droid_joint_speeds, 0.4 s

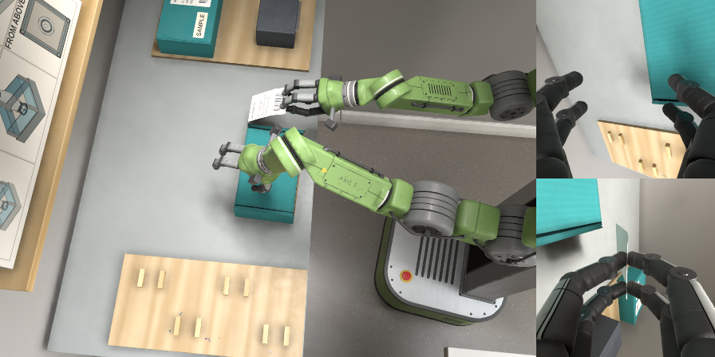R joints -19 -25 73 61 -1 -54 30, 667 -50 166, 90 10 -42, 42 5 91, 0, tips 18 -3 146, 18 8 146, -18 6 146, -18 -5 145. L joints -2 22 60 33 36 -104 28, 729 159 175, 48 -7 -87, -87 12 -49, 89, tips 18 52 147, 18 -53 147, -18 -53 147, -18 53 147. Torso joints 735. Base. Camera 557 551 1287, 9 -33 -94, -97 -25 0

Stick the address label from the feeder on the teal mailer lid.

[-0.58, 0.12, -0.59, 0.19, -1.40, 0.43, 1.13, 1.00, 0.000, 0.000, 0.000, 0.000, 0.000, 0.000, 0.000, 0.000, 0.000, 0.000, 0.000, 0.000, 0.00, 0.00, 0.00, 0.00, 0.00, 0.00, 0.00, 0.29, 0.000, 0.000, 0.000, 0.000, 0.000, 0.000, 0.000, 0.000, 0.000, 0.000, 0.000, 0.000, 0.000, 0.000, 0.000, 0.000]
